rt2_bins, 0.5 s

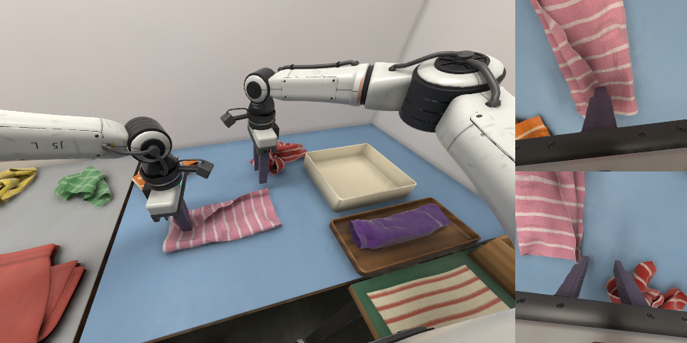R 562 -142 49, 0 0 -100, 100 -2 0, 50. L 454 86 14, 0 1 -100, -99 11 0, 0. Base. Head -15 42. Camera 151 -22 439, 72 -19 -67, -26 -97 0

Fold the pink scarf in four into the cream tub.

0 128 128 128 128 128 128 155 132 134 131 127 129 140 255 128 128 128 128 128
